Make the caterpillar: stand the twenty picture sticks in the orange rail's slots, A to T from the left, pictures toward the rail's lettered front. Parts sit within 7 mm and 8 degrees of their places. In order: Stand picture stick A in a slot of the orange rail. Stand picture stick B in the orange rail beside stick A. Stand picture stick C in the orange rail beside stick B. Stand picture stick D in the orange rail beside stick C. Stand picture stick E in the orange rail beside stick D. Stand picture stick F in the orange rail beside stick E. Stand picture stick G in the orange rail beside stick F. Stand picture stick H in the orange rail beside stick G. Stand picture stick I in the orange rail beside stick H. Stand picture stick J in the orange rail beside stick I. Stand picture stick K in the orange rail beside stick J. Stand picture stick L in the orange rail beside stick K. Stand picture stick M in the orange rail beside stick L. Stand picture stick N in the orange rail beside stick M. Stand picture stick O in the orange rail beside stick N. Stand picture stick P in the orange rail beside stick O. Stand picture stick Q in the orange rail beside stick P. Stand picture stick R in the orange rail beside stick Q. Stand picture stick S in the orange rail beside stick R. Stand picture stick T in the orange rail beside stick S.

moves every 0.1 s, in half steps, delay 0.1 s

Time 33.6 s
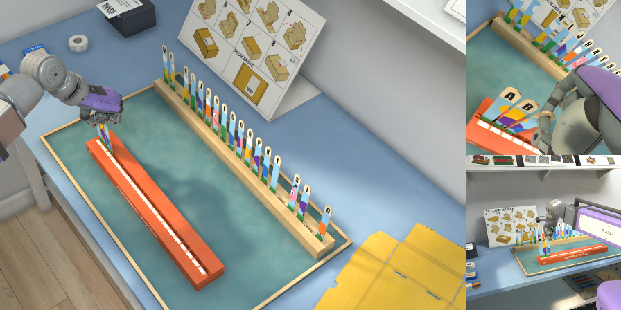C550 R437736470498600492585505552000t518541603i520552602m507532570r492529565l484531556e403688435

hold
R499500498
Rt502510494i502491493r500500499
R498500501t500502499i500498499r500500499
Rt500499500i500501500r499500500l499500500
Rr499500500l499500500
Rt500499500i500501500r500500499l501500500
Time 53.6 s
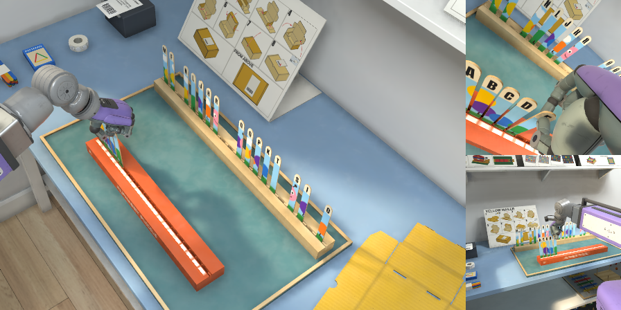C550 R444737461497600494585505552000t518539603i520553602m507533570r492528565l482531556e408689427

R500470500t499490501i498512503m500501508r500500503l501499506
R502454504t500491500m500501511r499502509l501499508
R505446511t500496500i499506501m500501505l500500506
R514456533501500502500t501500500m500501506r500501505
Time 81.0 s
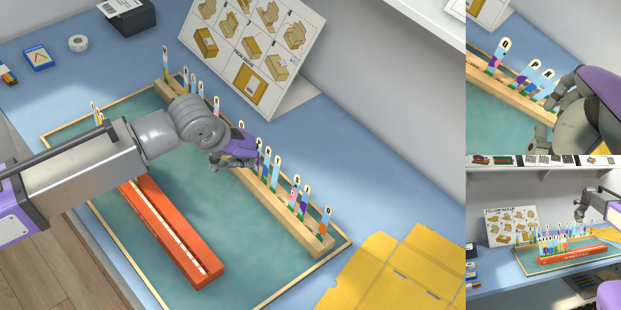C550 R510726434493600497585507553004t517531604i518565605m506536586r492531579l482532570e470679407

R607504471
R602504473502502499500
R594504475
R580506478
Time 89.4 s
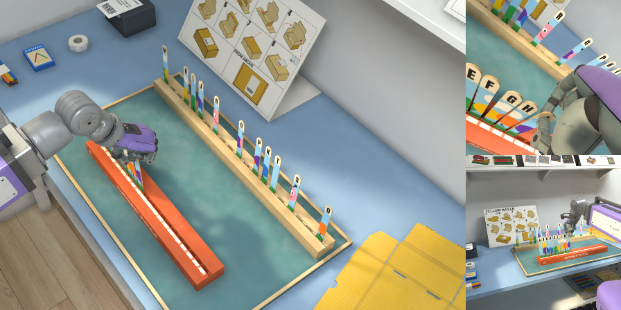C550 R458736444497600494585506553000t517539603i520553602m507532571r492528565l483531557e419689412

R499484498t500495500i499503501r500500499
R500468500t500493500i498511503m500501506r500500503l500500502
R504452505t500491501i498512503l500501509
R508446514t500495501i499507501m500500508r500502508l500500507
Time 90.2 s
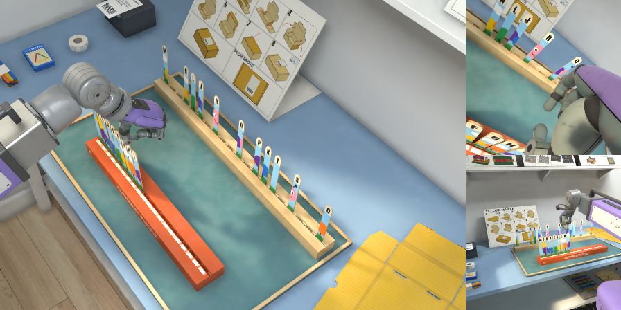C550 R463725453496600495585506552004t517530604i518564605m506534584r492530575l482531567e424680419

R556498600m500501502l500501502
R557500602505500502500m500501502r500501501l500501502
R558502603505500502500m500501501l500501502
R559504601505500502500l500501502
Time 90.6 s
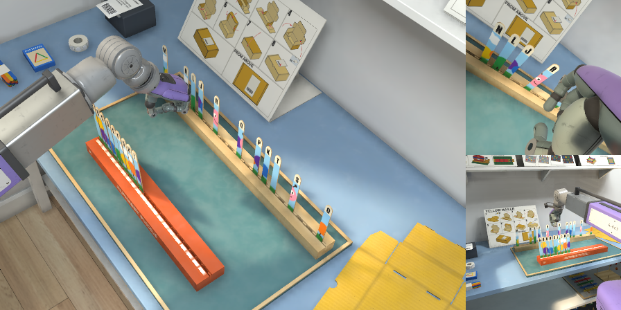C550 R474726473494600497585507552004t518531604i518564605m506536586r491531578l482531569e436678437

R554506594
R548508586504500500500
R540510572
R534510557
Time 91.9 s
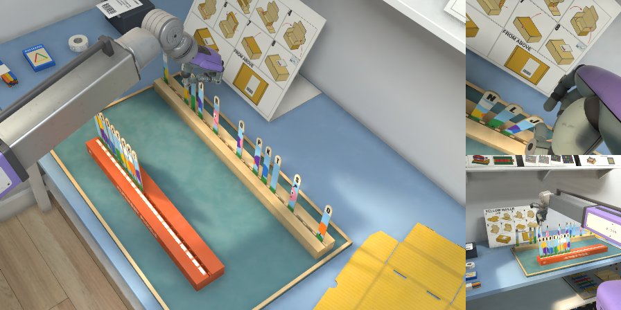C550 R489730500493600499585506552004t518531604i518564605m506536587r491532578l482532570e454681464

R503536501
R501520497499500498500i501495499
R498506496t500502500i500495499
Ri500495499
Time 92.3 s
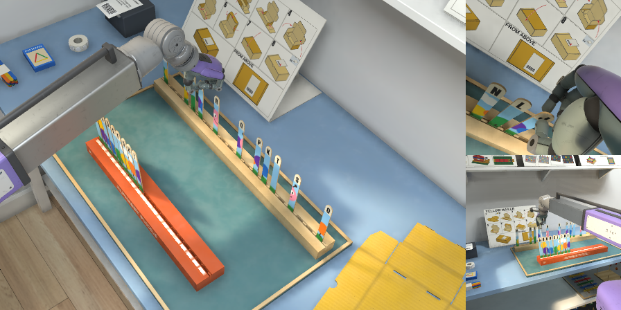C550 R490736500494600498585506552000t518536604i519559604m506536587r491532578l482532570e454687464

Rt500502500i501495499
Rt500503500i501496499
Rt500503500
Rt500503500
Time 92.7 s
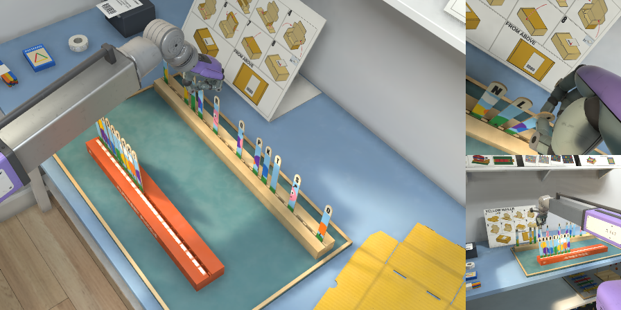C550 R489736500494600498585506552000t518538604i520554603m506536587r491532578l482532570e454687464

Rt500502498i500497498
Rt501508493i501491493m500499496r500499496l501500497
Rt502514489i503486489m500498496l502499496
R499490498t503515489i503486489m500498496r500499496
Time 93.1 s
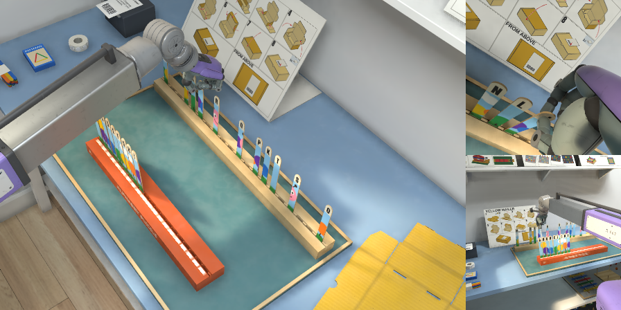C550 R489736500494600498585506552000t517540603i521552601m506536584r491531576l482532568e454687464

R499476498t503516490m500498496r500499496l502499496
R498460496m500498496r500499496l501499496
R498448496m500499496r500499496l501499496
R487446486i503486489m500499496r500499496l501500496
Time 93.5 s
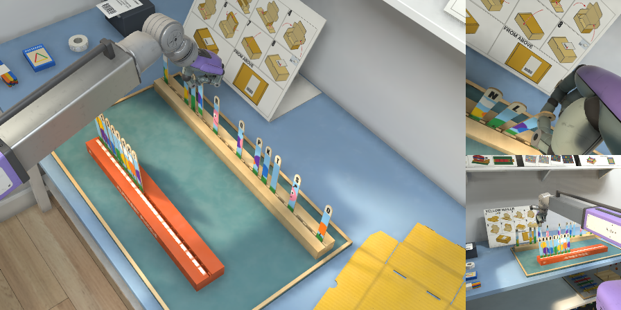C550 R489731500494600498585506552000t517541603i520551602m506533580r492530572l483530563e454684464

R467452469m500499496r500499496
R451468443m500499496r500499496l500500498
R450484419497500499500m500499496r500499496l500500498
R456496399
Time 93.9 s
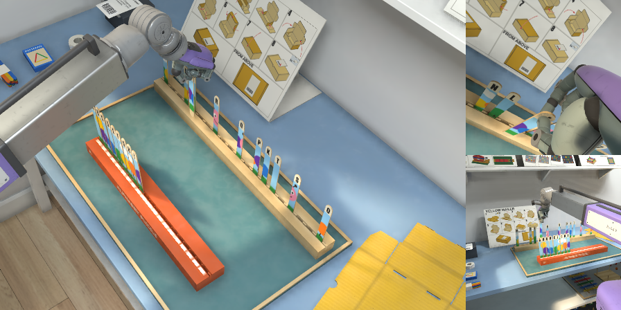C550 R483723493494600499585506552000t517540603i520551602m507532575r492529568l483530559e449677459

R466500391497498497500m500500497r500500496l500501499
R472500386497498497500
R475502387495500498500
R475504387m500501498r500500498l501500500
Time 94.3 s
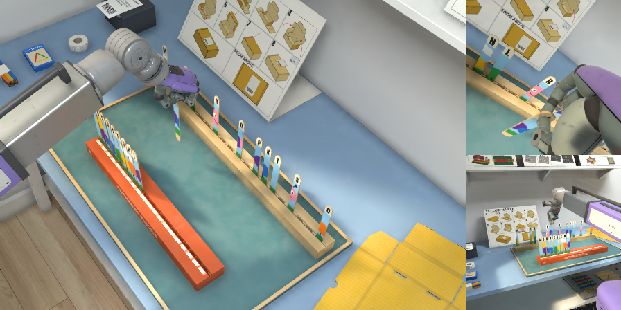C550 R476724472496600497585505553000t518540603i520551602m507532571r492529565l483531557e440677441

R471506388496500500500
R466508393
R460510404497500499500
R460512419497500499500
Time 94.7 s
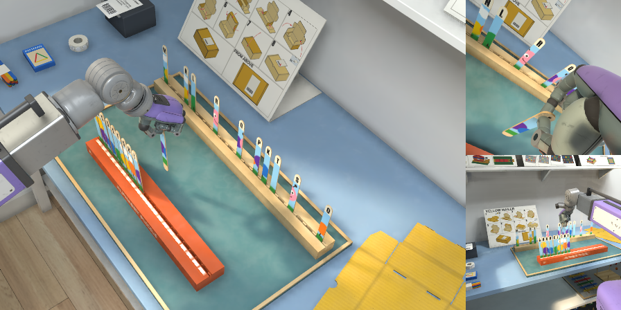C550 R470725452497600495585506553000t518540603i520551602m507533570r492528564l483531556e433679422

R459512437
R464510452
R471506469
R481504482
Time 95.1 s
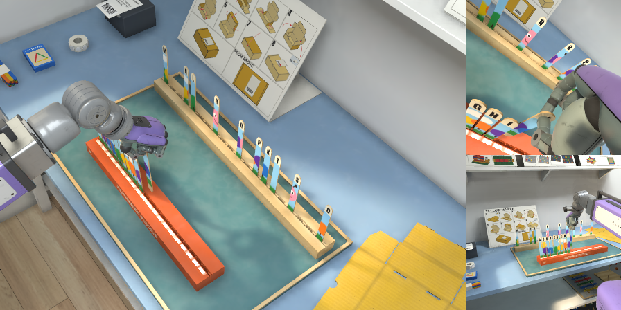C550 R463728440497600494585505553000t518540603i520551602m507533570r492528564l483531556e424682410

hold
hold
hold
hold
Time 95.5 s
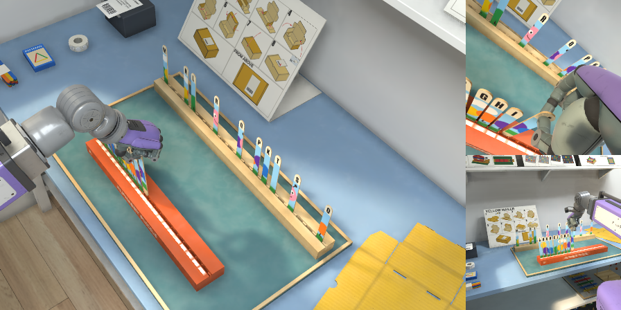C550 R461728439497600494585506552000t518540603i520551602m507533570r492528564l483531556e422682408

R501502497
R501508497501500502500
R501510497
R501512497
R499512498502500499500
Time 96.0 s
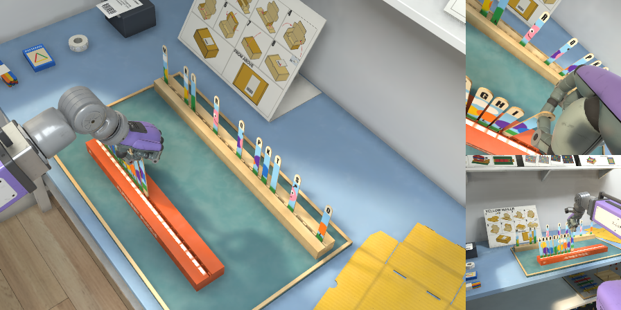C550 R461730439496600494585506552000t518540603i520551602m507533570r492528564l483531556e423683408

R499512498
R499510498
R499510498
R499510498
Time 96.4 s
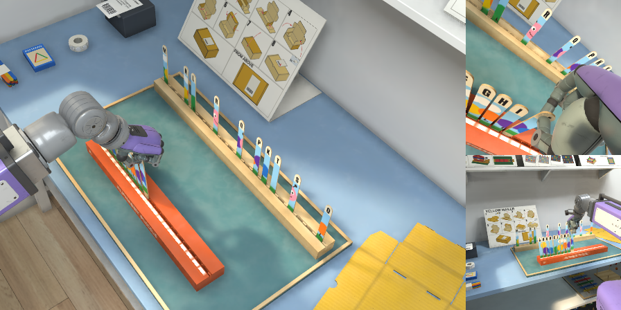C550 R461732439497600495585506553000t518540603i520551602m507533570r492528564l483531556e422685408

R499512498
R501512497
R501512497
R499510498
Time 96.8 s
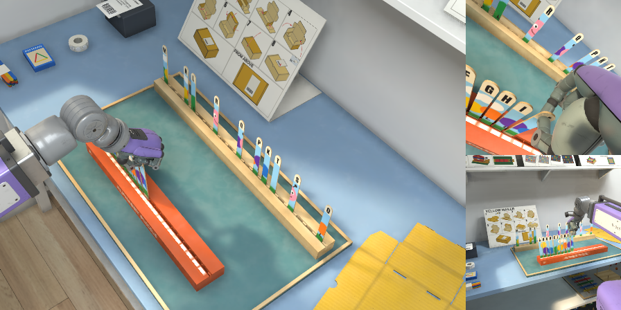C550 R461735439497600495585506553000t518540603i520551602m507533570r492528564l483531556e422687408

R499508498
hold
hold
R499500498t502512493i502490493
R498500501t501504498i501497498r500500499
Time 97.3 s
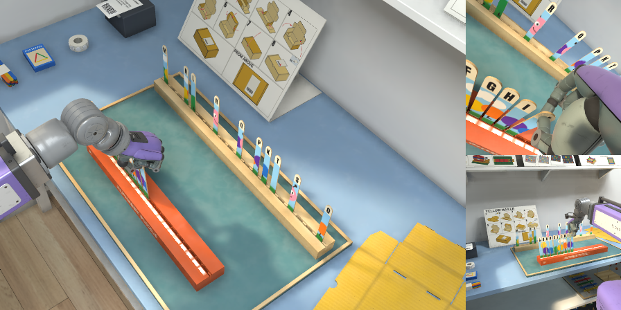C550 R461736439497600495585506553000t518540603i520551602m507533570r492528564l483531556e422689408

Rt500499500i500501500r500500501
Rr499500500
Rt500499500r500500499
R499496498t500498501i500501500r500500499
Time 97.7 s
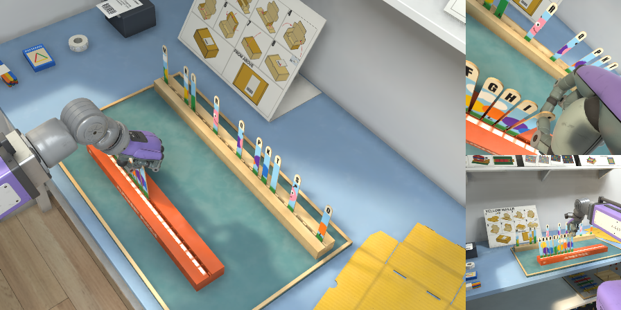C550 R461736439497600495585506553000t517539603i520553602m507533570r492528565l483531557e422689408

R499484498t500496501i499503501
R501468497t499492500i498509502m500501506r500500503l500500505
R508450499t500491500i498511502m500502509r499501506
R522444501t501494501m500502511l499501509
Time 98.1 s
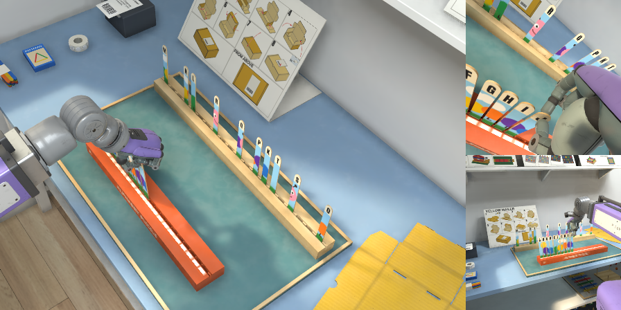C550 R461734439497600495585506553000t517534604i519557603m507533571r492528566l483531558e422687408

R551456506t501499500m500502506r499503506l500501505
R581478511501500502500t500502500m500501503r500502505
R607490515m500501503r500501503l500501502
R618496516503500503500i500499500r500501502l500500502
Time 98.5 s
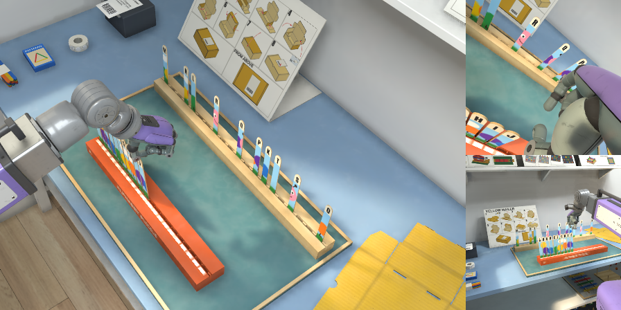C550 R470726441496600495585506553005t518530604i518565605m507535581r491531574l483531565e431680410

R624498518m500501503r500500503l500501505
R621502517504500500500m499501503l500501505
R622504519504500500500
R621504517m500500502
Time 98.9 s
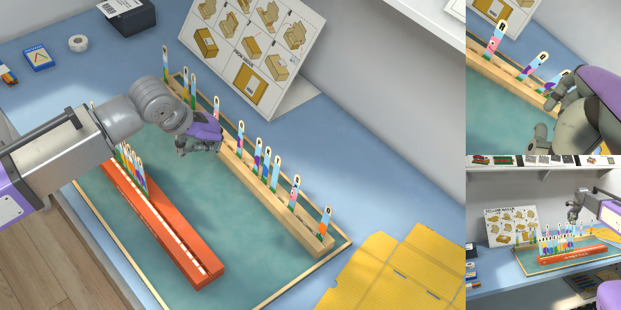C550 R493726444494600496585507553004t517531604i518564605m507536585r492531578l482532569e454679415

R614504516503502501500
R604506514m500500501
R588510512502500499500
R572510510
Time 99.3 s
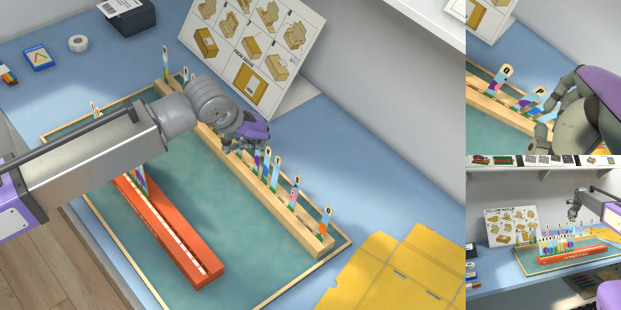C550 R515727448492600498585508552004t517531604i518564605m506536587r492531579l482532570e476679419

R553510506
R534508503
R515504500
hold
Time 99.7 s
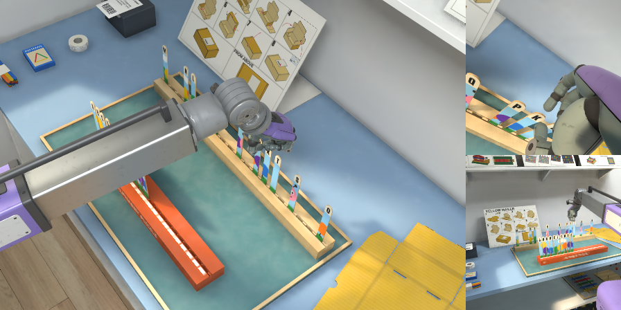C550 R527729450493600498585507553004t517531604i518564605m506536587r492531579l482532570e487681421

hold
hold
R499498498
R499502498t500502500i500499500
R503518501t500505500i500496500
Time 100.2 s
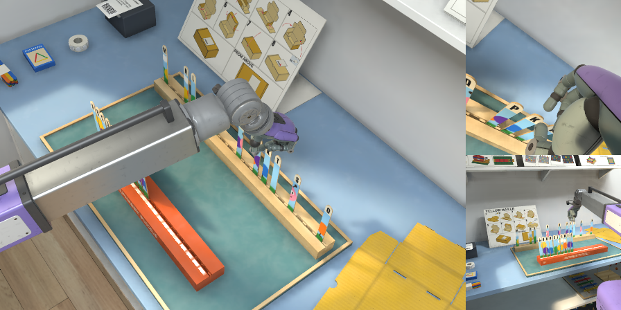C550 R527729450493600498585507553004t517531604i518564605m506536587r492531579l482532570e487681421

R505534502
R503532503i501495499
R500520500t500502500i501495499
R497508499i501495499
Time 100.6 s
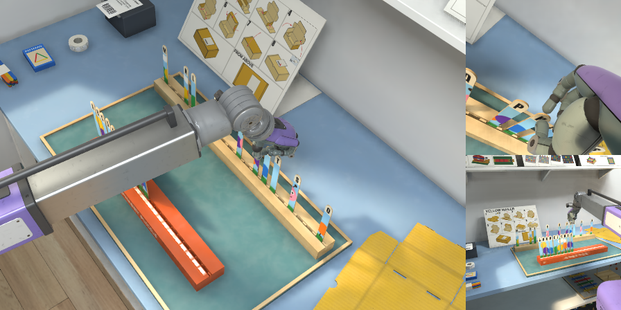C550 R528735450493600498585507553000t517536604i519560604m506536587r492531579l482532570e488686421

R499502498502500499500t500502500i500495499
R499498498t500503500i500496499
Rt500503500
Rt500503499
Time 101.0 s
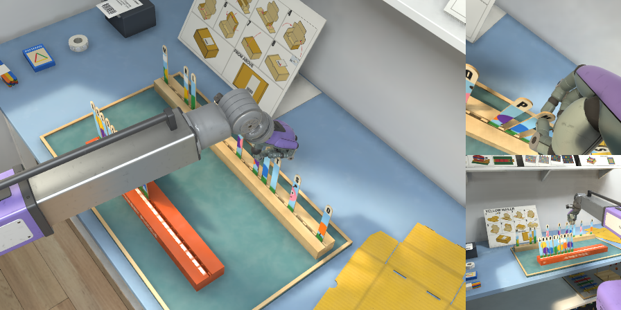C550 R528736450493600499585506553000t517538605i519554603m506536587r492531578l482532570e488687421

Rt501502498i501496498r500500499
Rt501508494i502491493m500499497r500499496l501499498
Rt502514490i503486489m500498496l501499496
Rt502515489i503487489m500498496r500499496
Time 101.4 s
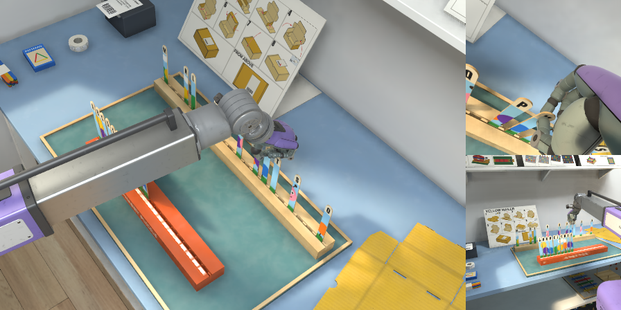C550 R528736450493600499585506553000t517540604i520552602m506536586r492531578l482532570e488687421

Rt503516489i503486489m500498496r500499496l502499496
Rm500498496r500499496l502500496
R498496496m500499496r500499496l501500496
Rm501499496r500499496l501499496
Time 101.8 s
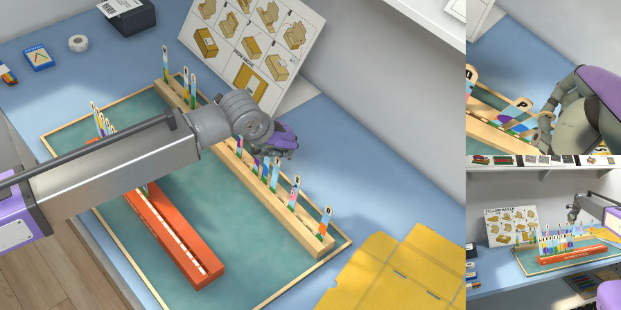C550 R528736450493600499585506553000t517541603i520551602m506533581r492530573l484531564e488687421

Rm501499496r500499496l500499496
R497496499m500499496r500499496l500500497
Rm500499496r500499496
hold
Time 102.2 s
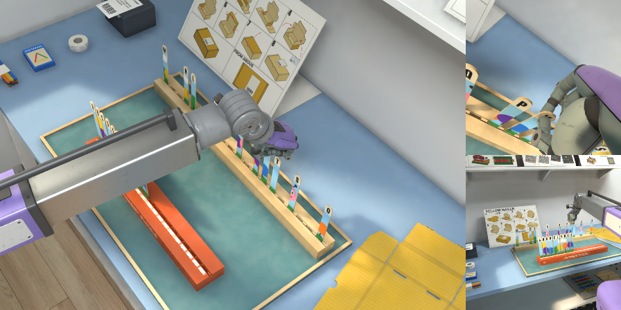C550 R528736450493600499585506553000t517541603i520551602m507532576r492528568l484530559e488687421

R499490498m500500497r500500497l500501499
R498478496
R498462496
R498448496m500501498r500501498
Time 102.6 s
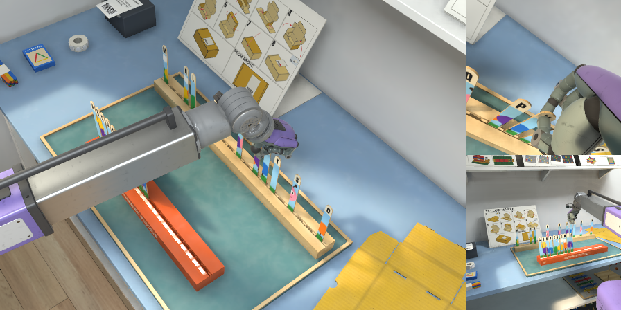C550 R528734450493600499585506553000t517541603i520551602m507532572r492528565l483531557e488685421

R488446488
R468452472
R439470461
R415482461497500499500
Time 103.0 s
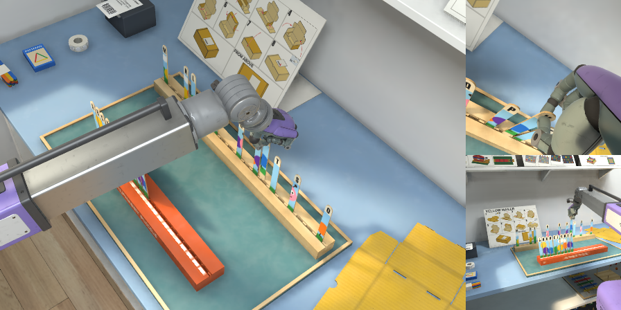C550 R526725448493600499585506553000t517541603i520551602m507533570r492529564l483531557e485678419

R400496470
R393500479495500498500
R389502485495500498500
R388502488495500498500
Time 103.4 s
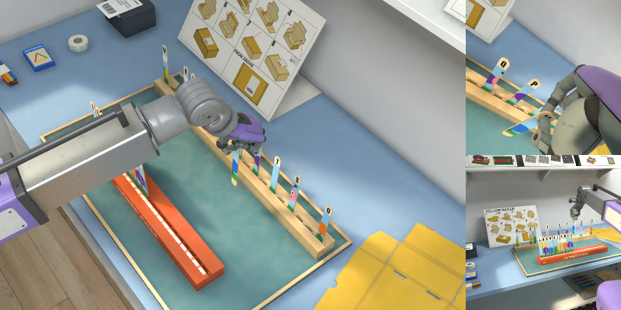C550 R508724442495600497585506553000t517541603i520551602m507533570r492529564l483531557e467677414

R388504488495500498500
R387506486
R393508483497500499500
R401510482
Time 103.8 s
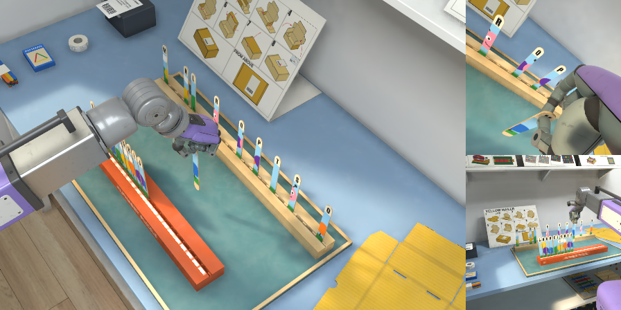C550 R487724440497600494585505552000t517541603i520551602m507533570r492529564l483531557e446678412

R415512480
R430512478
R447510477
R462506482
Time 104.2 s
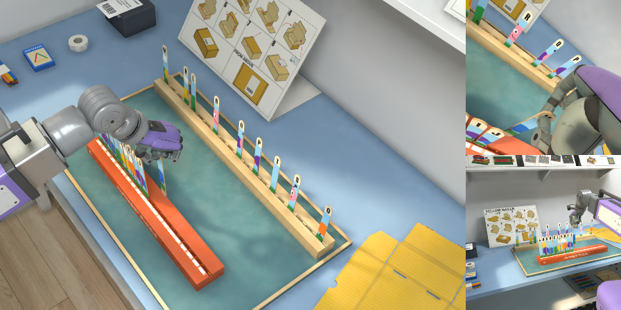C550 R470727437498600494585505552000t517541603i520551602m507533570r492529564l483531557e429681407

R477504488
hold
hold
hold
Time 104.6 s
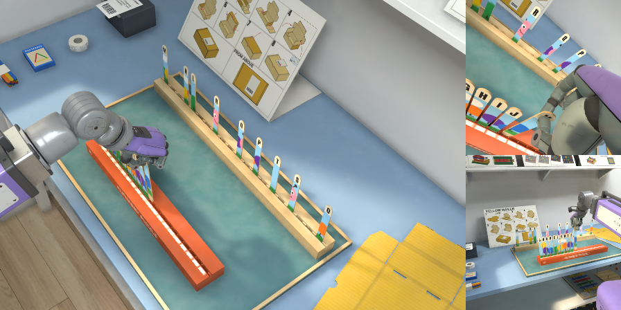C550 R464728435497600494585506552000t517541603i520551602m507533570r492529564l483531557e424682405

hold
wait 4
R501502497
R503506497
R503510497
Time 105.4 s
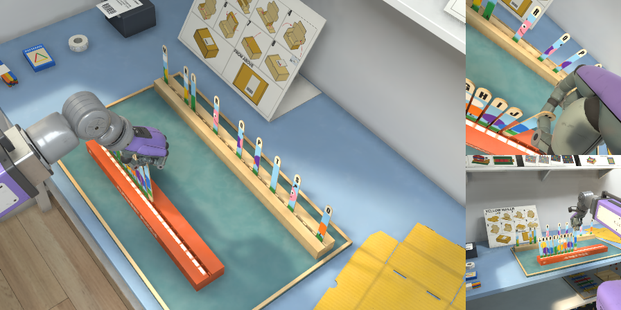C550 R464729435497600494585506552000t517541603i520551602m507533570r492529564l483531557e425682405

R503510497
R501512497
R499512498
R499512498
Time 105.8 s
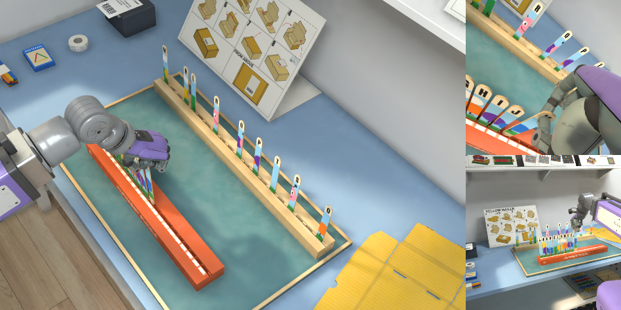C550 R465731434497600494585506552000t517541603i520551602m507533570r492529564l483531557e425684405

R499510498
R501510497
R499510498
R499512498
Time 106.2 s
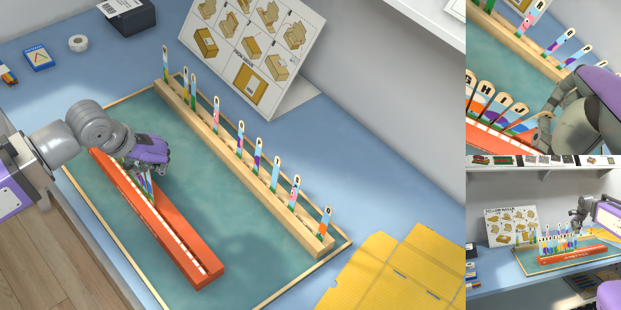C550 R465733434497600494585506552000t517541603i520551602m507533570r492529564l483531557e425686405

R499512498
R501512497
R501510497
R499506498
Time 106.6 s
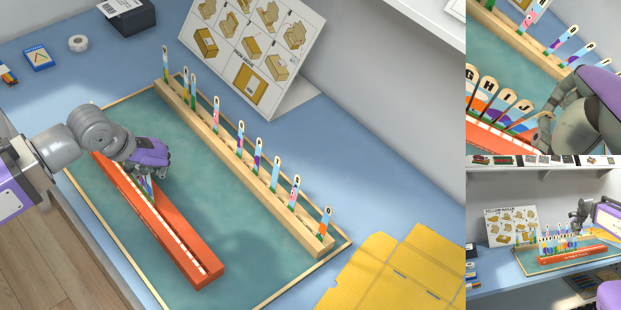C550 R465736434497600494585506552000t517541603i520551602m507533570r492529564l483531557e425688405

hold
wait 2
Rt502509494i502492494
R498500501t500501500i500499500r500500499
Rt500499500i500501500r500500501
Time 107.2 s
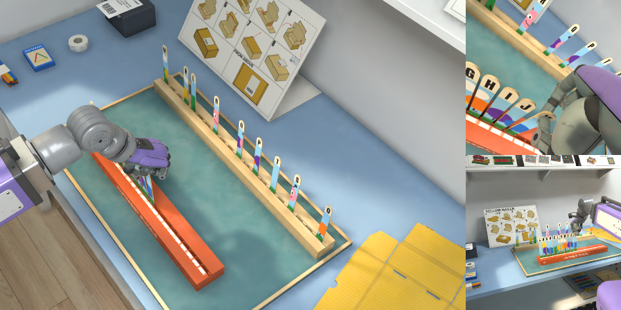C550 R465736434497600494585506552000t518540603i520551602m507533570r492529564l483531557e425689405

Rr499500500
Rt500499500i500501500r500500499
R499498498t500498501r500500499
R499486498t500495500i499504501
R499470498t500491500i498511503m500500506r500501506l500499505
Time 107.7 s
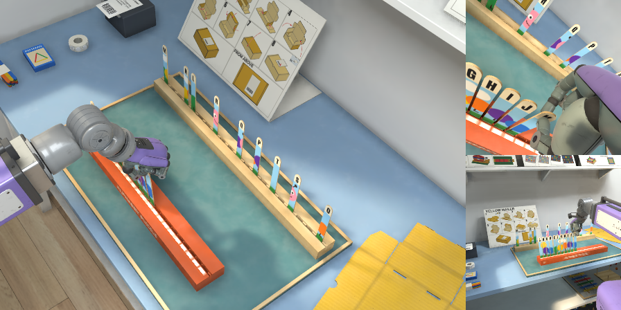C550 R465737435497600494585506552000t517538604i520553602m507533570r492529565l483532557e425689405

R502452504t500491500i498511503m500501505l500499507
R504446514t500496500i499507501m499502511r499501504l499500506
R512456543i500502500m500501506r499501503l500500506
R520474570503500501500t500502500m500501503r499501503l500502507
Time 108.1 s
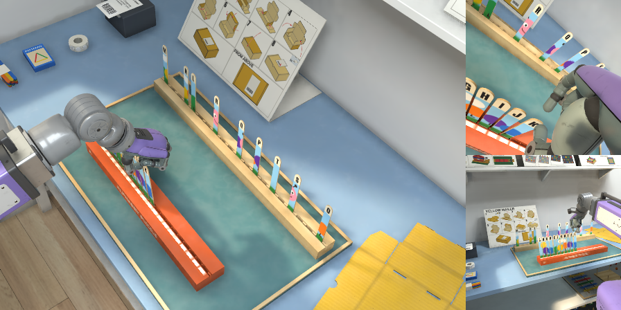C550 R465729436497600494585506552005t517529604i518564605m507533577r492530571l483531563e425683406

R527488593m500501503r500501503
R529496603503498503500r500501503l500502505
R530498609m500501503r500501502l500501502
R529500612505500502500m500501503r500500502l500500502
